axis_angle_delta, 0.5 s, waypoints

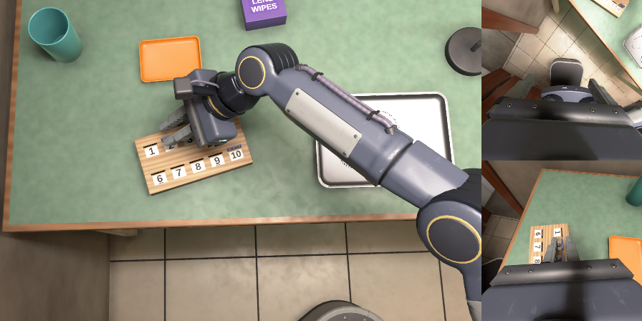R 732 -64 58, 25 67 -70, 94 -34 0, 16. L 434 104 352, 0 0 -100, 0 -100 0, 110. Camera 504 -31 843, 15 -12 -98, -61 -79 0

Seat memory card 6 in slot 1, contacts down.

right position: 0.2 0.4 -2.0; rotation: -0.01 -1.00 -0.05 0.1
left position: 0.0 0.0 0.0; rotation: -0.16 -0.99 0.04 0.1
